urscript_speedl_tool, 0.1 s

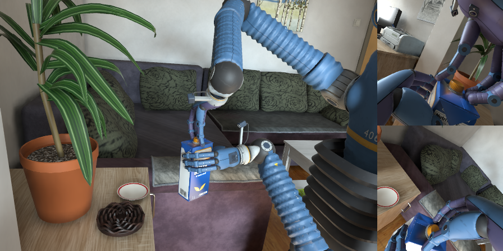R 59 317 800, 0 100 0, -37 0 93, 44, tips 15 12 144, 23 71 143, 6 71 142, -11 72 137. L 41 379 801, -90 27 33, 38 14 91, 97, tips 13 36 134, 24 -76 144, 6 -77 145, -12 -79 139. Camera 558, 3 33 95, 100 -9 0

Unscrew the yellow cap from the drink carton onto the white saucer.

speedl(in_tool([0.000, 0.000, 0.000, 0.00, 0.00, 0.00]), a=5) # right
rq_move(193) # right
set_thumb([0.000, 0.030, 0.000]) # right
set_index([0.000, -0.035, 0.000]) # right
set_middle([0.000, -0.035, 0.000]) # right
set_ring([0.000, -0.035, 0.000]) # right
speedl(in_tool([0.000, 0.000, 0.000, 0.00, 0.00, 0.00]), a=5) # left
rq_move(74) # left
set_thumb([0.000, 0.000, 0.000]) # left
set_index([0.000, 0.000, 0.000]) # left
set_middle([0.000, 0.000, 0.000]) # left
set_ring([0.000, 0.000, 0.000]) # left
